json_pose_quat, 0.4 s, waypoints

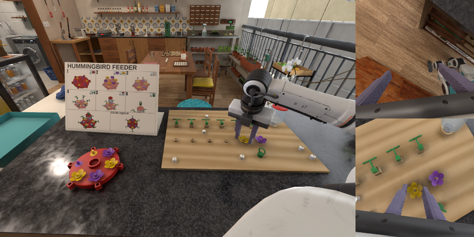R 318 -554 35, 6 -29 -96, -98 -21 0, 41. L 352 408 278, 0 0 -100, 0 -100 0, 128. Base. Head -40 34. Camera 138 -57 438, 63 -53 -56, -65 -76 0
{"right": {"position": [0.318, -0.554, 0.035], "rotation": [0.093, 0.769, -0.621, 0.115], "gripper": 0.041}, "left": {"position": [0.352, 0.408, 0.278], "rotation": [0.000, 1.000, 0.001, 0.001], "gripper": 0.128}, "base": [0.000, 0.000, 0.000], "head": [-0.702, 0.599]}

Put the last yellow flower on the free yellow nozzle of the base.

{"right": {"position": [0.322, -0.546, 0.066], "rotation": [0.091, 0.779, -0.610, 0.116], "gripper": 0.037}, "head": [-0.700, 0.599]}
